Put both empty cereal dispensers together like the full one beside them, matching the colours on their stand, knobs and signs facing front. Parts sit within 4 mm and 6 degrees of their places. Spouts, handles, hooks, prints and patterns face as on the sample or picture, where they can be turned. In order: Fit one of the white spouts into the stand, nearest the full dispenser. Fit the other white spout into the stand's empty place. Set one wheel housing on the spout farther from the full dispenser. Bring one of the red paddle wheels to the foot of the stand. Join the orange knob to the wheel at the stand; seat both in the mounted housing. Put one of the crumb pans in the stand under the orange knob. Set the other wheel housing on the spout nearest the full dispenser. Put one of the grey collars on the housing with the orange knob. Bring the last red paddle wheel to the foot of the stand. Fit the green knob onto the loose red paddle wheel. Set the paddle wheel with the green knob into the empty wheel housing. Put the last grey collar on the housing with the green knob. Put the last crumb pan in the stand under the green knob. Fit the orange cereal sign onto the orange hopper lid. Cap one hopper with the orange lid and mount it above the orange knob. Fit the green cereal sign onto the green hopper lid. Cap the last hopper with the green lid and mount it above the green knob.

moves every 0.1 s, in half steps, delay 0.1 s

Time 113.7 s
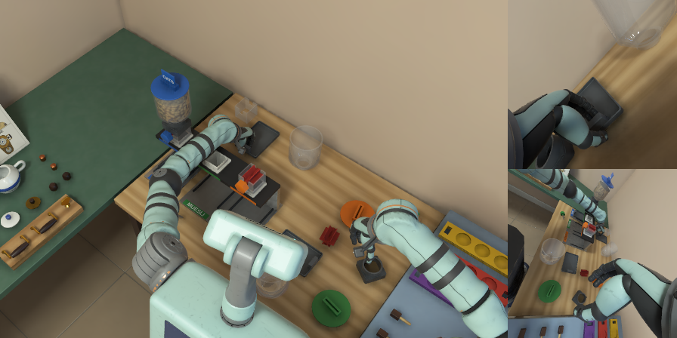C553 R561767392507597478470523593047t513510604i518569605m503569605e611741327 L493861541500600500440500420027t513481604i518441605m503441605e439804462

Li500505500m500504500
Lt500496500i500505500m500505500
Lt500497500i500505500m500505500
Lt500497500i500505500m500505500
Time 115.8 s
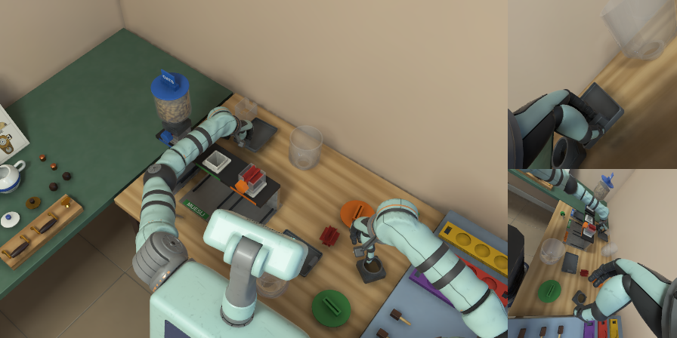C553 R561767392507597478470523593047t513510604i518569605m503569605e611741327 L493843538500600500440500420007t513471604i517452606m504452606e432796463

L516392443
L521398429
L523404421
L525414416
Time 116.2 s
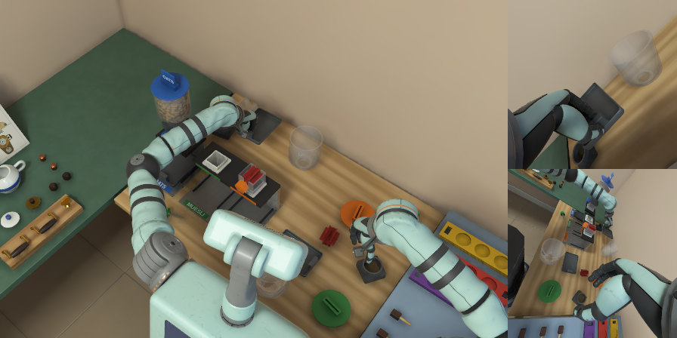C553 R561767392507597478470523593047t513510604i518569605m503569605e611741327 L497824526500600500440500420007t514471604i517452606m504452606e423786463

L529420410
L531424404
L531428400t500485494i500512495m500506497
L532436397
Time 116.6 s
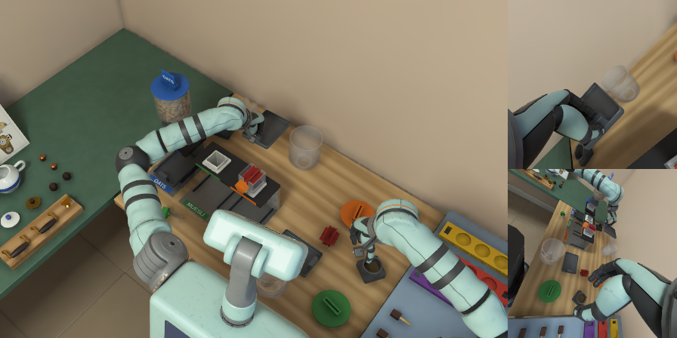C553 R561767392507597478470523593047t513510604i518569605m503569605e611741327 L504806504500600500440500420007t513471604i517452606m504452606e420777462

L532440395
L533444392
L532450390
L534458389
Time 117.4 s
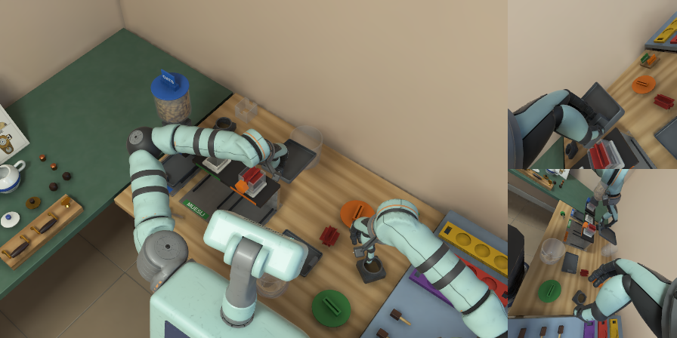C553 R561767392507597478470523593047t513510604i518569605m503569605e611741327 L518789460500600500440500420007t513471604i517452606m503452606e436760465

L520500432
L510500462
hold
L499496498
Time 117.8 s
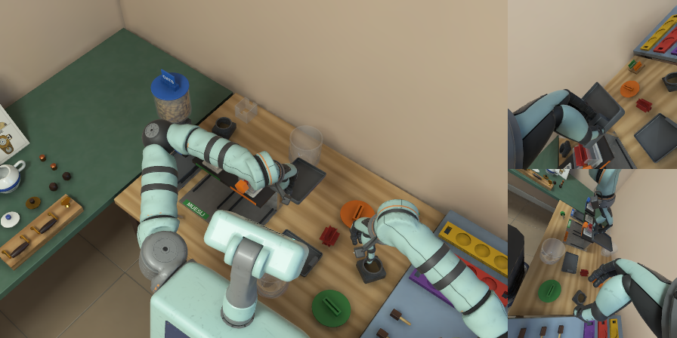C553 R561767392507597478470523593047t513510604i518569605m503569605e611741327 L521790448500600500440500420007t513471604i517452606m503452606e442757465

hold
hold
B499506500
B496516500
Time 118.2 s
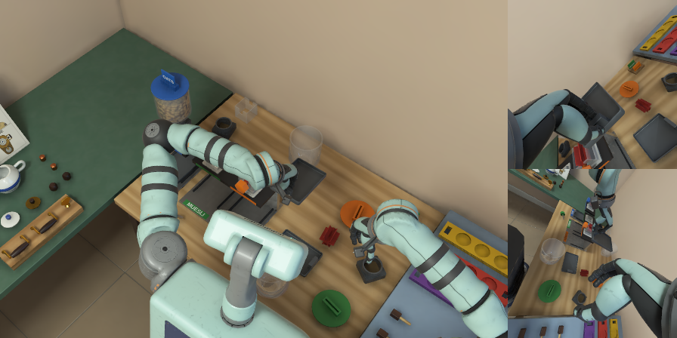C553 R561767392507597478470523593047t513510604i518569605m503569605e610741327 L521790448500600500440500420007t513471604i517452606m503452606e441757466

R492496502500500500500 B493528500
R484494504 B491538501
L486496503 B489547501
B487554501
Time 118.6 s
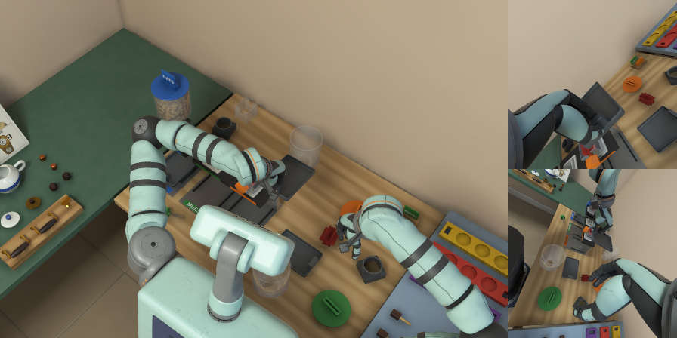C553 R547767397506597478470523593047t513510604i518569605m503569605e594741334 L508790454500600500440500420007t513471604i517452606m503452606e425757472

B486559500
Lt501486495m500507496 B485561500
B485561501
B486559501
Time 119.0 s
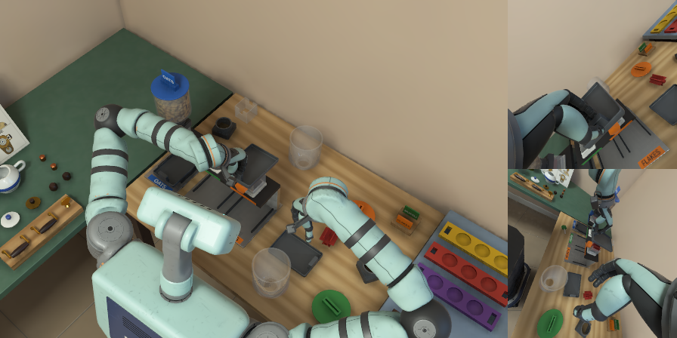C553 R518767409506597478470523593047t513510604i518569605m503569605e569741344 L479790465500600500440500420007t513471604i517452605m503452605e400757482

B487555501
B488548501
B490540501
B493531500
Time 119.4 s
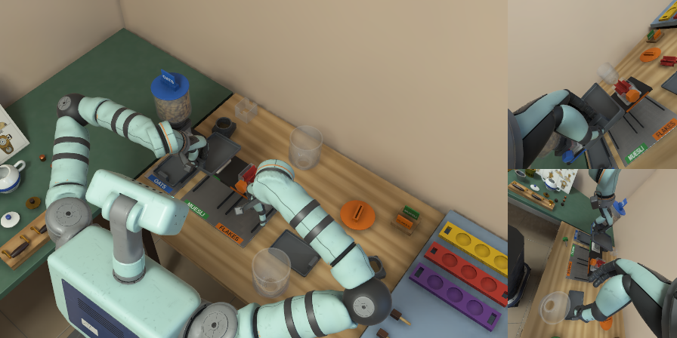C553 R498767418507597478469523592047t513510604i518569605m503569605e548741353 L459790474500600499440500420007t513471604i517452605m503452605e379757490

B496520500
hold
hold
hold
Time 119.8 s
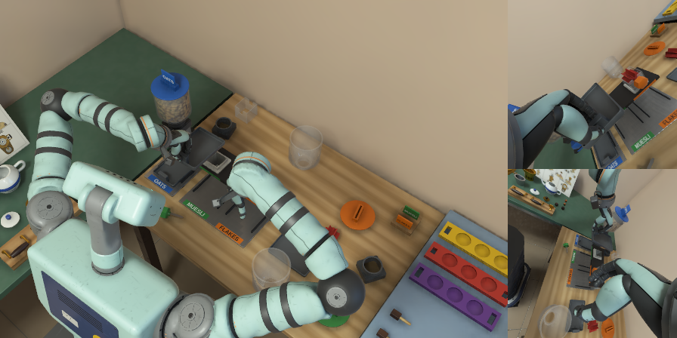C553 R492767420507597478469523592047t513510604i518569605m503569605e543742354 L452790476500600499440500420007t513471604i517452605m503452605e374757492

hold
hold
hold
hold
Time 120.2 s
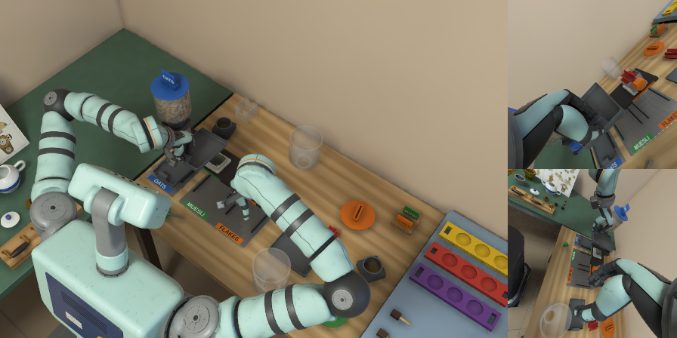C553 R493767420506597478469523592047t513510604i518569605m503569605e543741355 L453790476500600500440500420007t513471604i517452605m503452605e374757492

hold
hold
L508490471
L518486442502500499500
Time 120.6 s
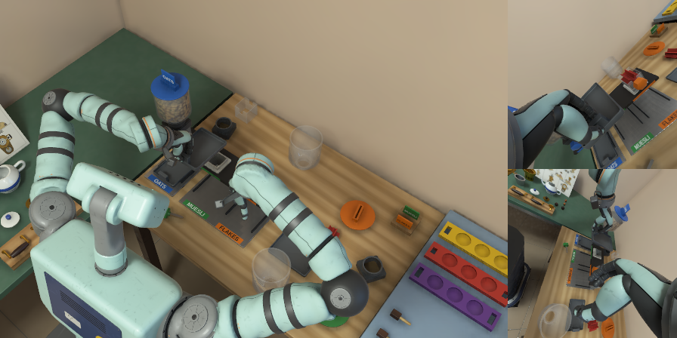C553 R493767420506597478469523592047t513510604i518569605m503569605e543741355 L454789474500600500440500420007t513471604i517452605m503452605e376756492

L526496416
L529510401502502499500
L528528397503502496500
L524548399503500496500e603484474
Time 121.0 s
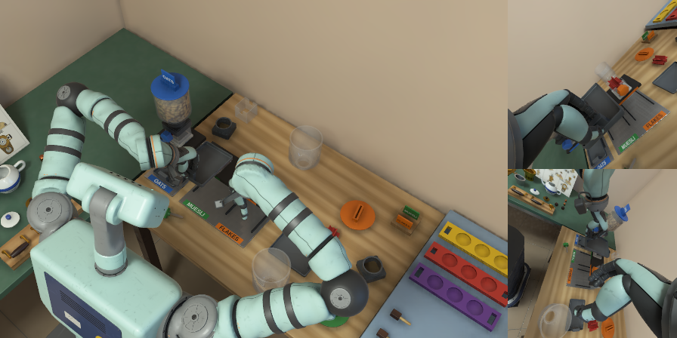C553 R493767420506597478469523592047t513510604i518569605m503569605e543741355 L459791456501600501440502420007t513471604i517452605m503452605e394746488

Re501502502 L519572417503500496500e601514475
L514592442503502496500e589542481
L506604475503502496500e559570498
L499612503503502496500e528594515
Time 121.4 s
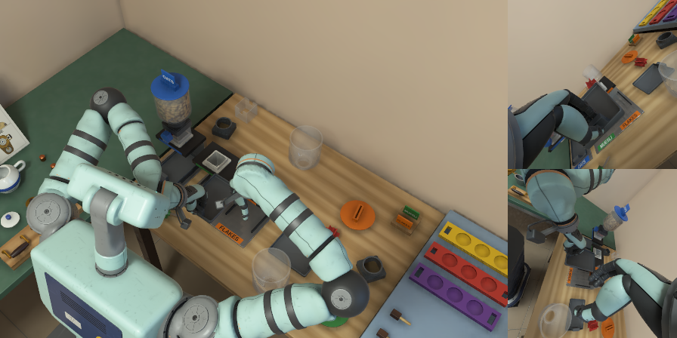C553 R493767420506597478469523592047t513510604i518569605m503569605e543741355 L464812441503600505439506421007t513471604i517452605m503452605e413753483

L497614517503502496500e509610518
L498612519504500494500e497614517
L503604510504500494500e498608505
L506594499505502496500e503596496
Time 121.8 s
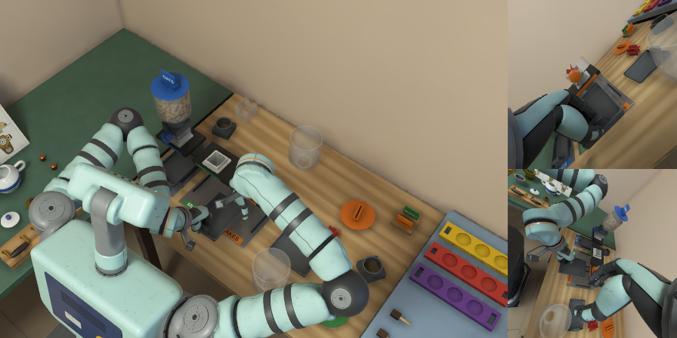C553 R493767420506597478469523592047t513510604i518569605m503569605e543741355 L465838444506600507439509421007t513471604i517452605m503452605e416777486

L507576492
L509558491504500498500
L520530513505500496500
L531508536505500496500
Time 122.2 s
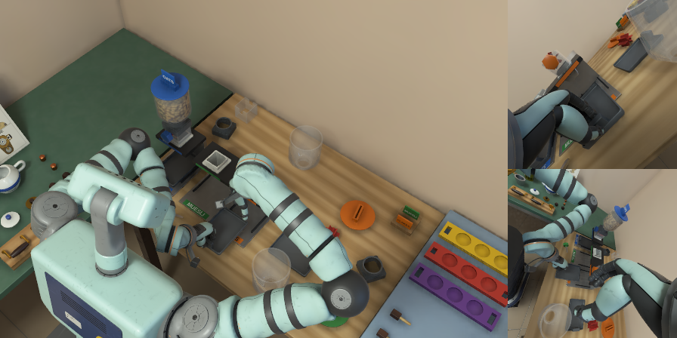C553 R493767420506597478469523592047t513510604i518569605m503569605e543741355 L467851443507599510438512422007t513471604i517452605m503452605e417789484

L539502552503500496500
L543502557503500496500
L543506557e487492506
L538510550
